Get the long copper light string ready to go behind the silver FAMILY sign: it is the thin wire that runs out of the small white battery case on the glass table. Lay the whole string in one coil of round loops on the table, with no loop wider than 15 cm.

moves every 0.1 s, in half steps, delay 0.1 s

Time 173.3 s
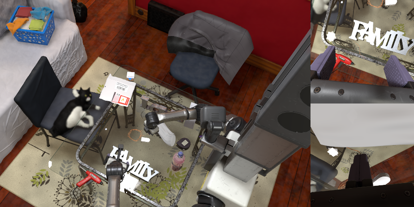C559 R515933453500600500559500419000e595891468 L469866379497582557592524470094e483794279

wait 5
R499498502500494500500
R500496504500490500500
R498494511500482500500
R494492518500470500500
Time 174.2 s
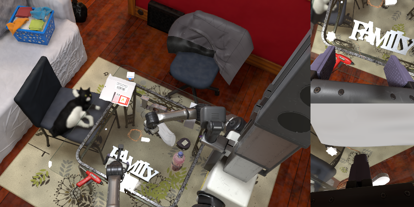C559 R515933453500600500563500423000e595890469 L469866379497582557592524469094e483794279

R490492524500458500500
R486492527500452500500
R485496526500448500500
R483498525500446500500
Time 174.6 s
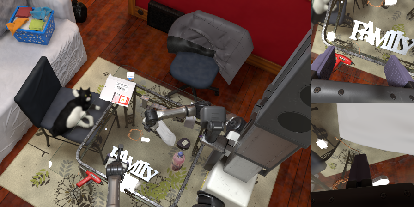C559 R513931458500600500584500445000e593885473 L469866379497582557592524470094e483794279

R481500524500446500500
R478498522500446500500
R476498521500446500500
R475500518500448500500
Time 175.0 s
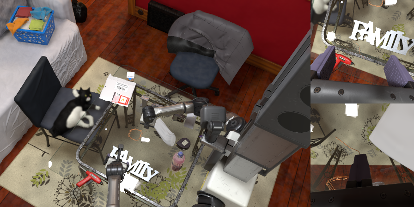C559 R508931463500600500598500482000e588881475 L469866379497582557592524470094e483794279

R472500516500448500500
R472500512500446500500
R472498509500446500500
R473498507499446502500
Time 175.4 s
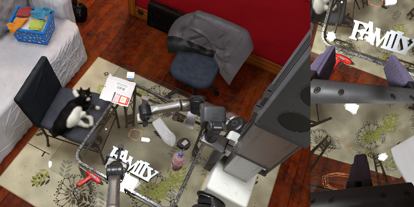C559 R503931466501600500598499521000e583877475 L469866379497582557592524470094e483794279

R471500506499446502500
R472500504500446500500
R470500499500446500500
R472500497500446500500
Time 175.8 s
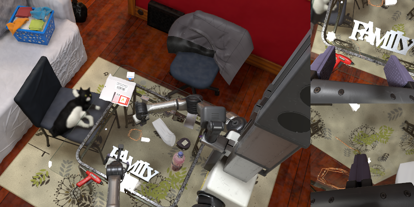C559 R497931467501600500582500557000e577874474 L469866379497582557592524470094e483794279

R473500495500444500500
R474498494500440500500
R475498492502432501500
R477500489499426502500
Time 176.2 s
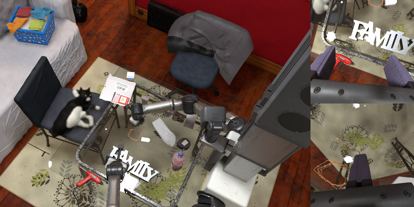C559 R491931466501600500552500586000e571871472 L469866379497582557592524470094e483794279

R479500488500422500500
R482500487500418500500
R481498484500416500500
R484500484500414500500
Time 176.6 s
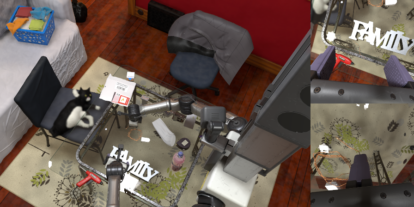C559 R487931463500600500496500600000e566868470 L469866379497582557592524470094e483794279

R487500483500414500500
R491502481500418500500
R492502482500428500500
R495502485500442500500
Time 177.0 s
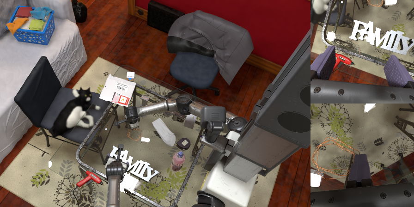C559 R484931459500600501440500580000e563866468 L469866379497582557592524469094e483794279

R498502492498460499500
R500504496498474499514
R500502500500488500500
hold
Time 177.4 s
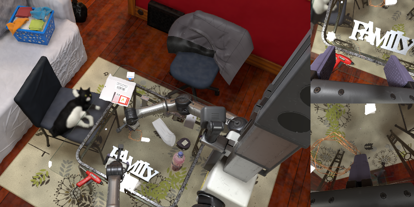C559 R484932457501600500421500561000e562866468 L469866379497582557592524469094e483794279

hold
hold
hold
hold
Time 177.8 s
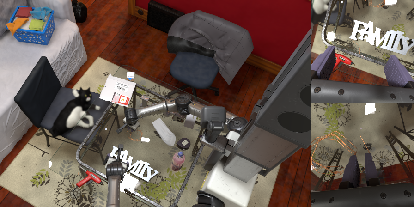C559 R484932458500600500421500561014e562865468 L469866379497582557592524470094e483794279

hold
hold
R500492500499500502500
R500482500
R500468500
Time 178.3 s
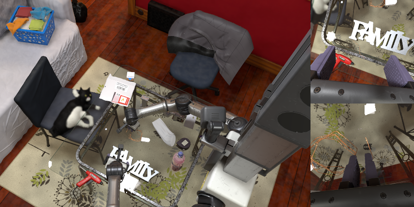C559 R484931457500600500421500561014e563865469 L469866379497582557592524470094e483794279

R500460500500500500540
R504464500500504500540
R510474499500510500540
R524480498498520499540
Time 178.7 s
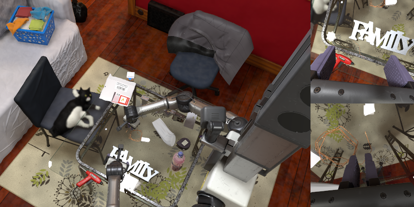C559 R484924457499600500422499562020e564862472 L469866379497582557592524470094e483794279

R533476499497530501540
R544472496496544502540e552508533
R553468497494554506540
R557470494494556510540
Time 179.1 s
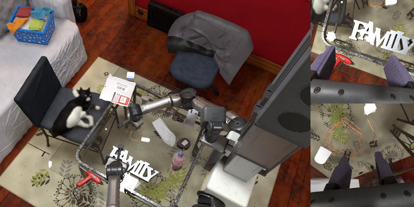C559 R492918457497600498440500580056e574863479 L469865379497582557592524469094e483794279

R558472497494558515533
R556474496493558517500
R555474498492558521500
R553476497496558526500
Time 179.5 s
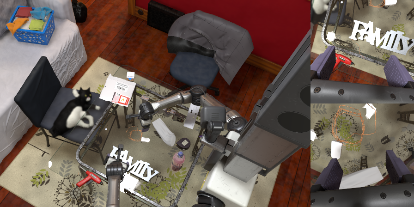C559 R504912456485599497478500598092e590865486 L469866379497582557592524469094e483794279

R555476498499558530500
R554476499501556533500
R553476501505556535500
R546480501507548532500
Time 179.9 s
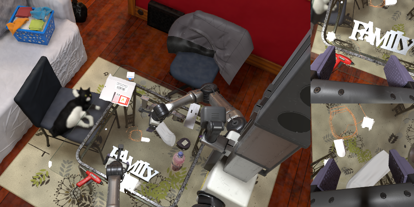C559 R515907456463593508520500598094e607867490 L469866379497582557592524469094e483794279

R534486501508538526500
R521490503508526518500
R513492501506516510500
R506496501504508505500
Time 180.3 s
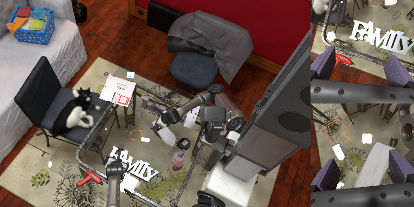C559 R522903457452585523544501590094e613869490 L469866379497582557592524469094e483794279

hold
R500502500500500500500
hold
R502502501500500500492
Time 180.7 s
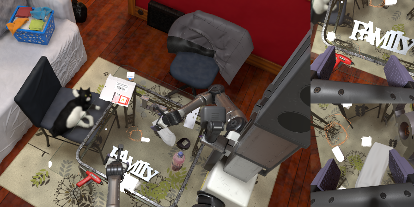C559 R523903457451584525546500589094e613870490 L469866379497582557592524470094e483794279

R506512506498504499500
R511524513498510496500
R522546525499520495500
R532562533497528494500
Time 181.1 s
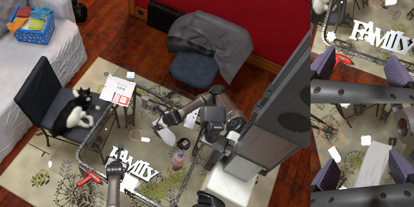C559 R525908459455585527552500585086e615871489 L469866379497582557592524470094e483794279

R531566530497524494500
R522558522498516496500
R511550513499510497500
R505544508
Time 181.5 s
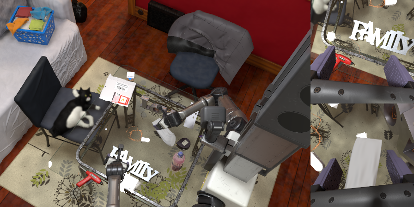C559 R530921465462587531564500577086e620874488 L469866379497582557592524469094e483794279

R501542503
R502540501
R498532499
R493524496500498500500
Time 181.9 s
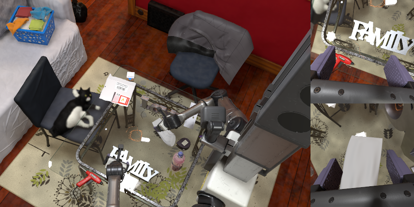C559 R530929465462587532564500577086e620877486 L469866379497582557592524470094e483794279

R486514489499496502500
R479506485500496500500
R475502483500494500500
R473502479500494500500e471504494
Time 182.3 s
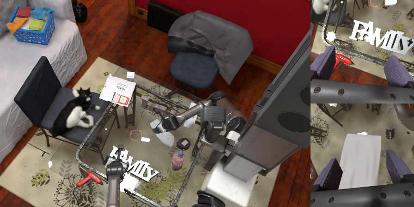C559 R526931462461587530561500579086e617880484 L469866379497582557592524470094e483794279

R473502482500494500500
R473500482501494498500
R477498484501494498500
R480490486502494501500
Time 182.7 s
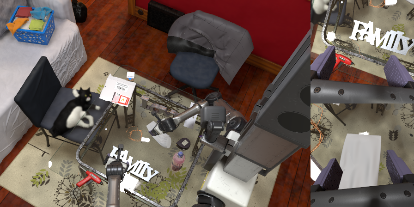C559 R520931458460587528558500582086e611880482 L469866379497582557592524470094e483794279

R487474495502494501500
R492456502500494500508
R485444503499492502500
R470440496501486503500
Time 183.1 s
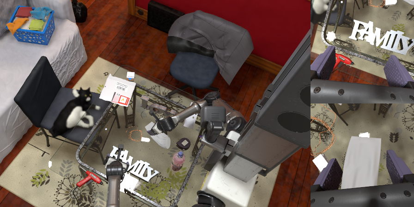C559 R518923458458587527554500584087e609878484 L469866379497582557592524470094e483794279

R444440488502476504500
R422440482503468506500
R412438480504466509500
R413442481502466508500
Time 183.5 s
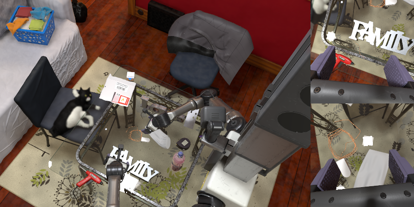C559 R503910454449584519535500594094e599874484 L469866379497582557592524470094e483794279

R435456485501474505500
R459472490501482505500
R482488494
hold
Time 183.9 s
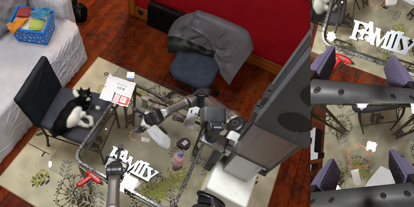C559 R493903452444582512522500598094e592871484 L469866379497582557592524469094e483794279

hold
hold
R500500500498504499460
R500502500498508496460
R500506500495516492460
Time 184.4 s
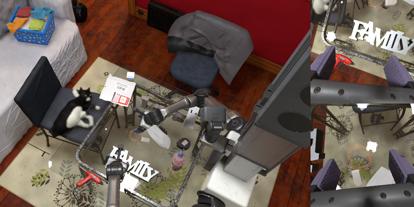C559 R493904452446583513524501597094e591871483 L469866379497582557592524470094e483794279

R498510499492524490500
R498512496489530487500e473504486
R499512497488532486460
R498512496489532487460
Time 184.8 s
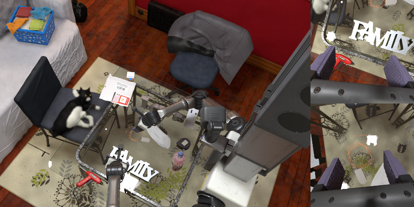C559 R493906452456588516543505590067e586872480 L469866379497582557592524470094e483794279

R499514497489534484460
R500512496489534484466
R498510496488534486500
R498512496489532487500
